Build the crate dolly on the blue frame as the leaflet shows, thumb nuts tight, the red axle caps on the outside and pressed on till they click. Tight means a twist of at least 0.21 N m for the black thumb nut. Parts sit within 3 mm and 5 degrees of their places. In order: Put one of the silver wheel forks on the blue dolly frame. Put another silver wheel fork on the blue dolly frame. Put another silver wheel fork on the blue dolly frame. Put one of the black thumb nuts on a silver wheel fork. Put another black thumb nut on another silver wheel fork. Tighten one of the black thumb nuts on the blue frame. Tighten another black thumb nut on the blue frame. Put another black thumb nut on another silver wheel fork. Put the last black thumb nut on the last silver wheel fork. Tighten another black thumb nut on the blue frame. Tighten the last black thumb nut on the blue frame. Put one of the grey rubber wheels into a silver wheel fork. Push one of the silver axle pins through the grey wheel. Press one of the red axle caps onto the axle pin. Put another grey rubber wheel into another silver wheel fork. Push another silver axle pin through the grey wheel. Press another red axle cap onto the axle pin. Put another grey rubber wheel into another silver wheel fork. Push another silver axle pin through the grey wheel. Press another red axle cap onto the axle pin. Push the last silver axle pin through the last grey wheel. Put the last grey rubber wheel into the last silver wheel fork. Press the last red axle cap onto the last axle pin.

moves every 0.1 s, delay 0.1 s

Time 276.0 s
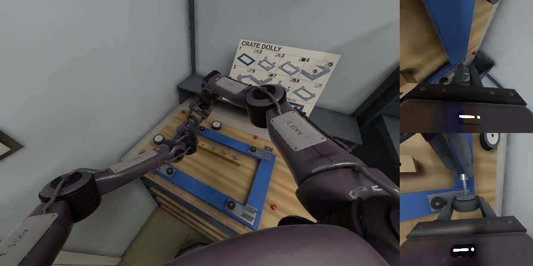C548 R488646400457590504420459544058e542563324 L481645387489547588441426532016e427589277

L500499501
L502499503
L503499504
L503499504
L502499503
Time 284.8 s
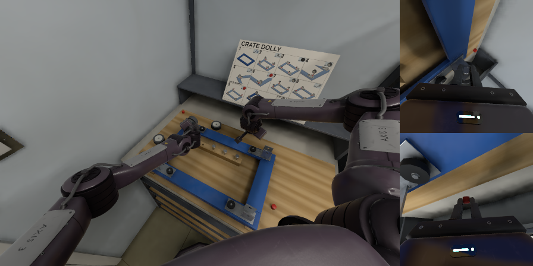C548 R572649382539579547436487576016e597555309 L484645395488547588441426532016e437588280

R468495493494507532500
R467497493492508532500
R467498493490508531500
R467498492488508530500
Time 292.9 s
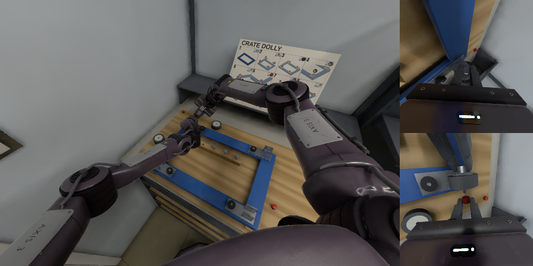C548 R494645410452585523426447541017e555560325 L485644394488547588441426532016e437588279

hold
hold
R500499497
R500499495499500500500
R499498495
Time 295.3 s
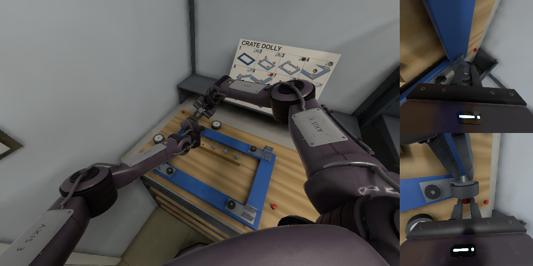C548 R492645407452585522426447541017e558560325 L485644394488547588441426532016e437588279

R498499495 L500498500
R498499495 L501498502
R497499493 L501498503
R496499491 L502498504
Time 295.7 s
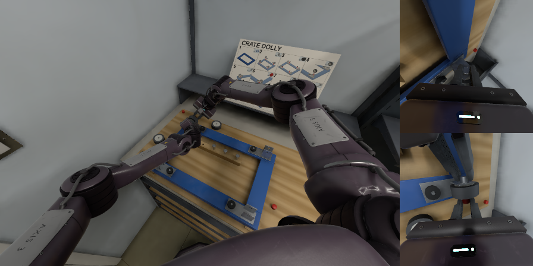C548 R492645407452585523426447541017e558559325 L485644394488547588441426532016e437588280

R495500490 L503498506
R494500489 L503498507
R493500488 L503498506
L503498506
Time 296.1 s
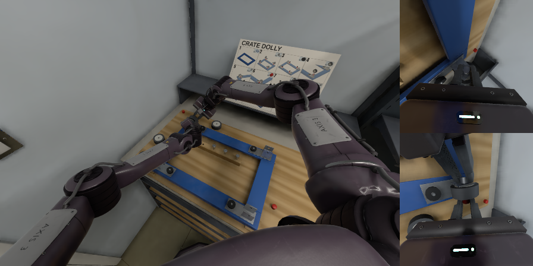C548 R492645406453585525426447542017e560559325 L485645395488547587441426532016e439588280

hold
hold
R494501491 L502498504
R495501493 L501498503
R497500495 L501498501
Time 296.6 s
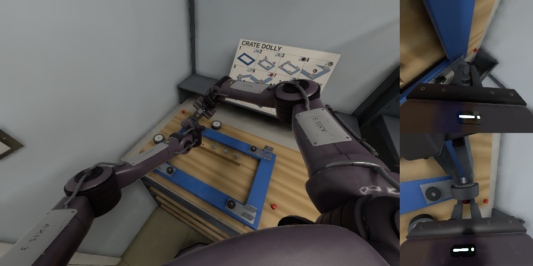C548 R492645406453585525426447542017e560559325 L485645395487547587441426532016e439588280

R499500498 L500498500
R500500500 L499498498
R502500502 L499498497
hold
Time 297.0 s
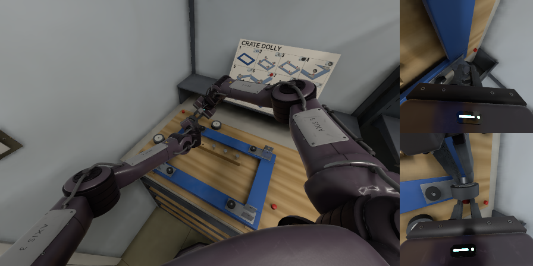C548 R492645406451585521426447541017e558559325 L485645395488547587441426532016e438588280

L498498496
hold
hold
R502499501501502499519 L499498498
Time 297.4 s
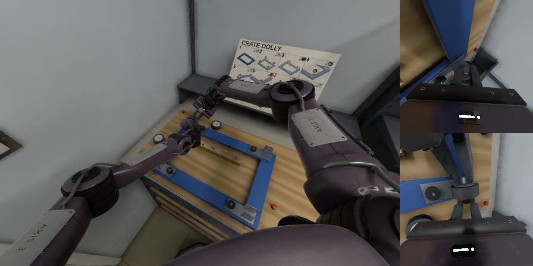C548 R492645406451585520426447541017e557560325 L485645395489547588441426532016e437588279

R502499500 L500498500
R501499500
L500498500
hold
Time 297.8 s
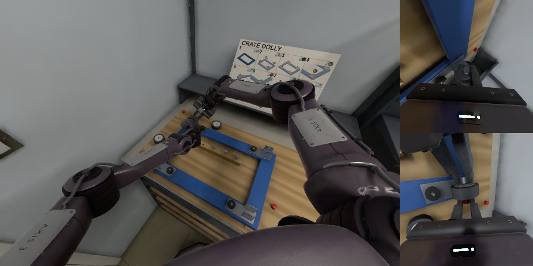C548 R492645406452585521426447542017e557560325 L485645395489547588441426532016e438588280

R499499498501500500500
hold
hold
hold
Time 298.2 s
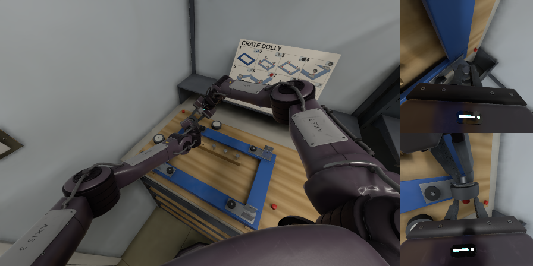C548 R492645407452585522426447542036e558560325 L485645395488547588441426532016e438588280

hold
hold
L500498500501500500519
hold
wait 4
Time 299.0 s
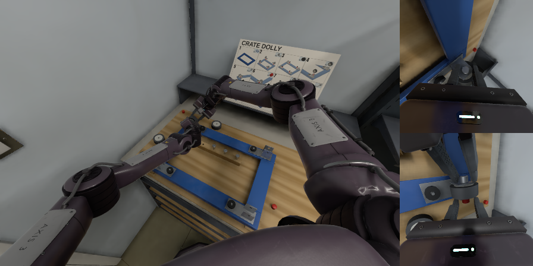C548 R492645407452585522426447542036e558560325 L485644395488547588442425532035e438588280

R501499498
R506494500 L500497496
R510486503 L499495490
R509475501501499499500 L496491484
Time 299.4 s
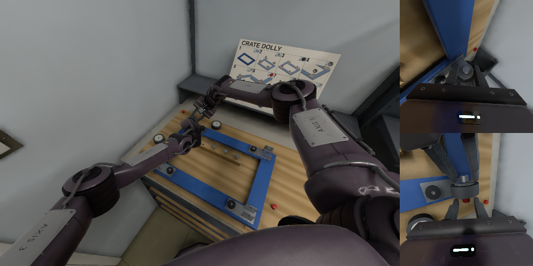C548 R493644407452585522426447542036e558559325 L485644395488547588441425532035e437588280

R505468496504498498500 L495484482499500501500
R505471487508497495500e520479496 L491475486496502510500
R508479479511496493500e527480493 L487472491493506520500
R511488474513495492500e529485491 L481479494490508525500
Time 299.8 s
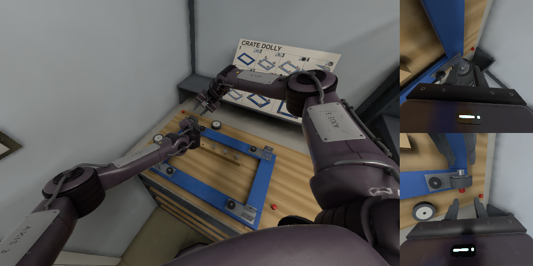C548 R497633406454585526423448536036e566552323 L483638388487548587447423535035e429586279

R512495471513494491500e527490490 L476489493487509528500
R511497469512494490500e523492490 L472495492486510528500
R511498468512495490500e520492490 L470498492486510527500
R512498467512495490500 L469499491485511526500
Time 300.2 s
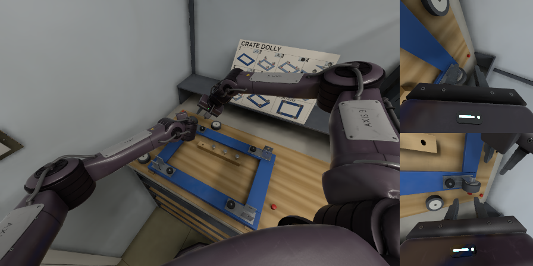C548 R501630394463584539414453520036e580546318 L473632386477555580487417554035e424580280

R512499467511495489500 L470499491484512526500
R512499468511495489500 L471499491483512525500
R513500468511495488500 L471499491483512525500
R513500468511495488500e511506494 L471500491482513524500e505483506
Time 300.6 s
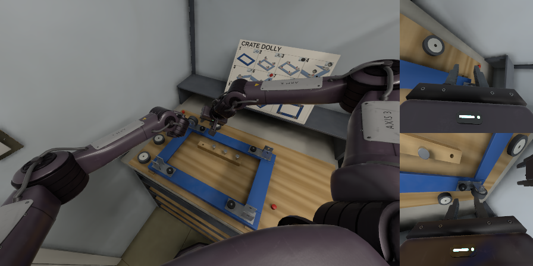C548 R507630380473581552406466505036e588543314 L460632383467562571528435570035e423575282

R512500469510495488500 L471501491481513522500
R511502470509496487500 L473505492480513521500
R510504472509496487500e497505503 L475511492480513520500
R508510477509496488500e495512506 L481521494483512517500
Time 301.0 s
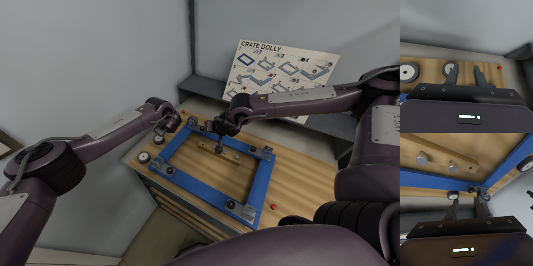C548 R513630367484576563401484494036e592545311 L448634380458568560561472574035e425569284

R506515484507497490500 L489528496487509512500
R503518491504498493500 L495527497493505507500
R501517496 L498520498
R500510498 L500510498
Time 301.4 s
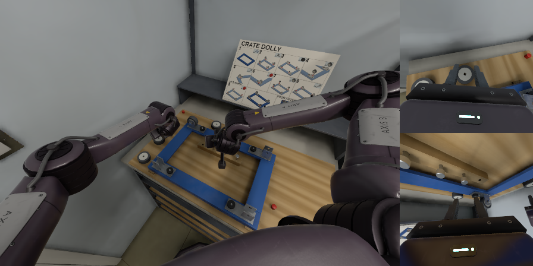C548 R516637360491571570401500488036e589549314 L442644378452570552573500568035e431571285

hold
L500499497
hold
hold
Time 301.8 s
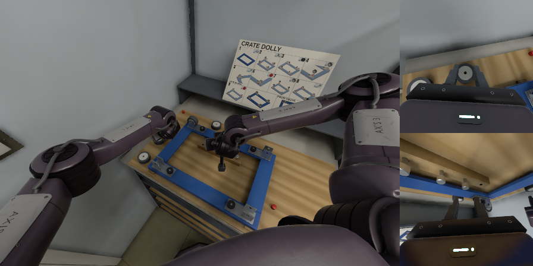C548 R516639360492571570401500488036e589550314 L442647378452570552574500568035e431572284

hold
R499499499
R498499500
hold
hold
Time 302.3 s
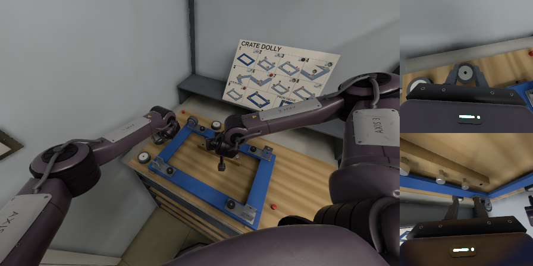C548 R516639360492571570401500488036e589550314 L442647378452570552573500568035e431572284

hold
L499499498500500500540
hold
hold
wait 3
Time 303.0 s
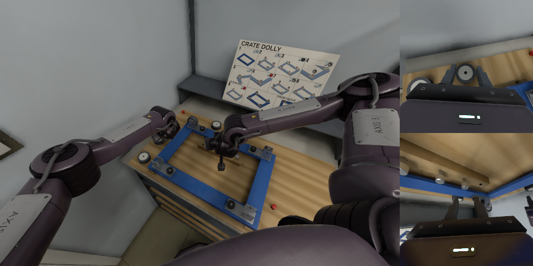C548 R515639360492571570401500488036e589550314 L442647378452570552573500568055e431572284

hold
hold
R500503498 L499503499
R500509498501500500500e502511500 L499509499
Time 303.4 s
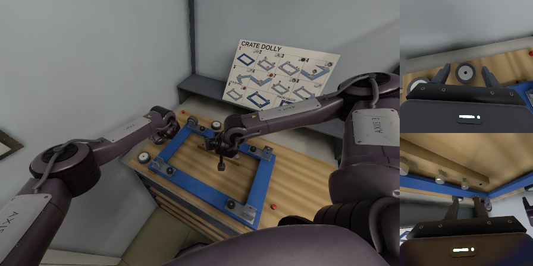C548 R515639360492571570401500488036e589550314 L442647378452570552573500568075e431572284

R500513499e502514500 L499513499
R501514499 L499513500
R500512499 L499512499
R499510498 L498511498
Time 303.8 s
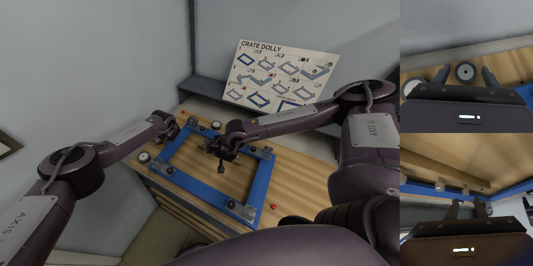C548 R516645360492571570401500488036e589554314 L442653379452570552573500568075e433575284

R499507498 L498510498
L499509498
R500500498 L500507498
hold
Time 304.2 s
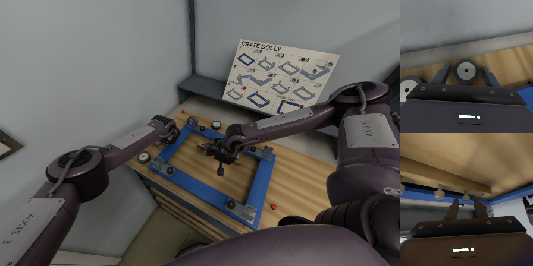C548 R516648360492571570401500488036e588555315 L442658379452570552573500568075e435577284

hold
hold
hold
hold
R499499499500501500464 L500499498500500499460
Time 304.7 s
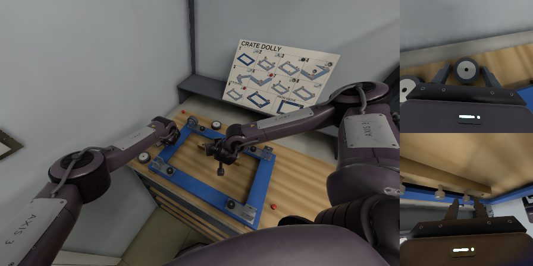C548 R516648360492571570401500488036e588555315 L442659379452570552573500568075e436578284

L500499498500500500460
L499499498500500500460
hold
L499499498500500500460
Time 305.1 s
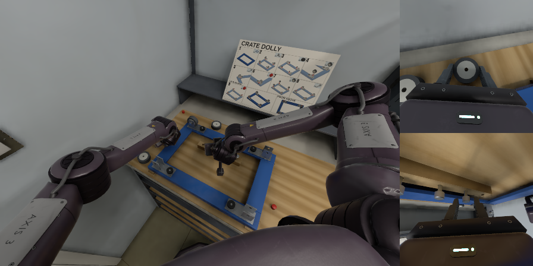C548 R516648360492571570401500489030e588555315 L442659379452571552573500568059e436578284

L500499498500500500490
L500499498500500500490
L499499498500500500490
R500497499 L499497498
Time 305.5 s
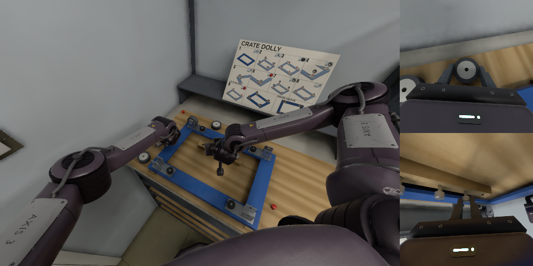C548 R516648360492571570401500489016e588555315 L442659379452571552573500568058e436578284

R500491499 L499490498
R499485499 L499481498
R499483498 L499471497501500499500
R500484498 L499464497501499498500
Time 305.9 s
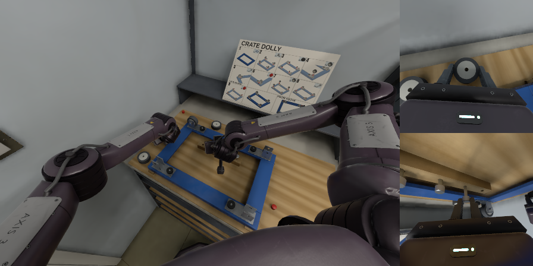C548 R516644360492571570401500489016e589555314 L442653379452571552574500568058e434576284

R500487498 L500458495504496494500
R499490499 L501456491509492489500
R499493499 L502464485512489484500
L503475480513487480500
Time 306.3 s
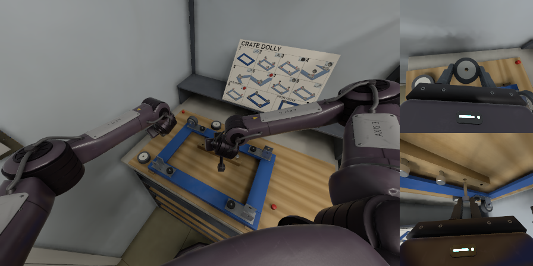C548 R516639360492571570401500489016e590553313 L442635376457571555567484573058e424569283

L504486477514486478500
L505493475514485476500
L505497474512485475500e471515480
L505499473511485475500
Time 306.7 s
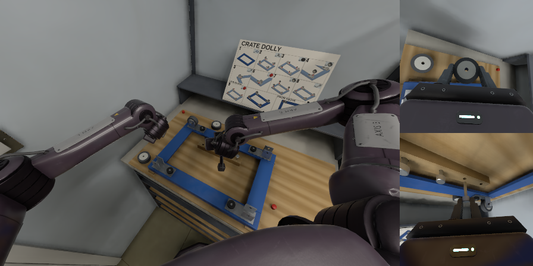C548 R516639360492571570401500489016e591553313 L445630367469572562539450577058e409573276

L506500473511485475500
L506500472510486475500
L505499473509486474500
L505500473508486474500
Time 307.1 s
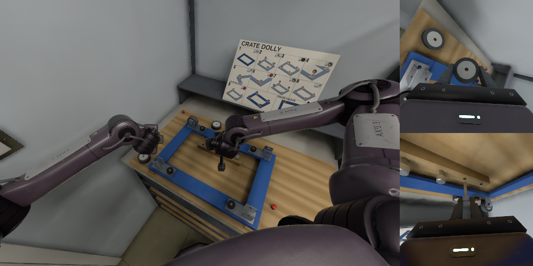C548 R516639360492571570401500489016e591553313 L447630355482571568498431572058e397581265

L506500473507486474500
L506499473506486473500
L505499474505487473500e482508467
L505500476504488473500
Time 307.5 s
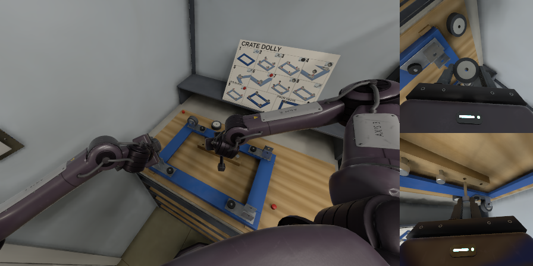C548 R516639360492571570401500489016e591553314 L450630344495569573455434560058e389589251

L504500480503489475500
L503500484502490478500
L503502490501493483500
L502503495500495489500
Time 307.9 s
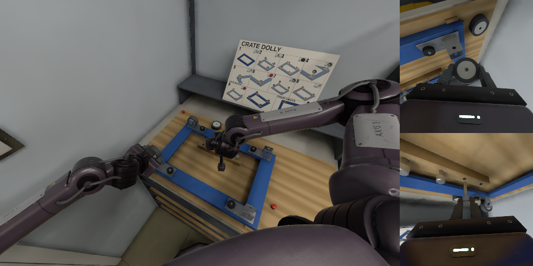C548 R516639360492571570401500489016e591553314 L452631336507565575425454547058e383591238

L500501498500497494500
hold
hold
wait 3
L501500498
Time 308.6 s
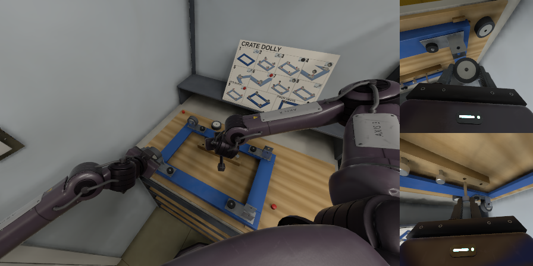C548 R516639360492571570401500489016e591553314 L452631336510565576420460545058e382592235

hold
hold
hold
L500502499
L500504500
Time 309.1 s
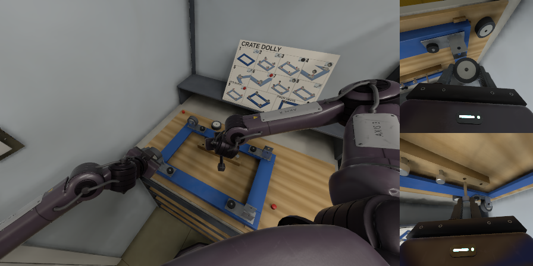C548 R516639360492571570401500489016e591553314 L452632336510565576420460545058e382592235

L499504500
L499503499
L500503498
R500499498 L500502499
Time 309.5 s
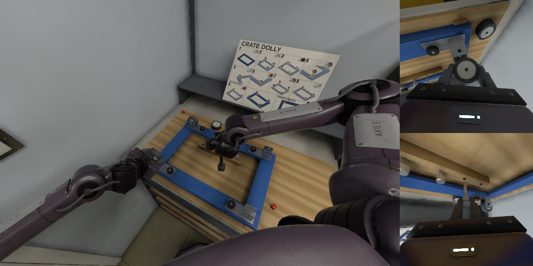C548 R516639360492571570401500489016e591553314 L452634336510565576420460545058e382592234

L500501499500501501500
hold
hold
L500500499
L500501498
